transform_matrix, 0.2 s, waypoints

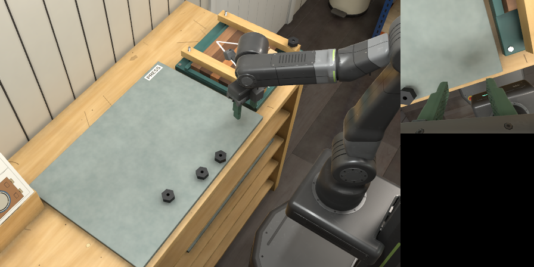R 374 71 98, 1 0 -100, -25 -97 0, 52. Base. Camera -26 854 1175, 34 -48 -81, -82 -58 0
matrix: 0.968 -0.250 0.005 0.374 -0.250 -0.968 -0.003 0.071 0.006 0.001 -1.000 0.098; gripper: 0.052
base: 0.000 0.000 0.000

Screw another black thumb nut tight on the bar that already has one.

matrix: 0.985 0.174 0.006 0.371 0.174 -0.985 0.000 0.117 0.006 0.001 -1.000 0.095
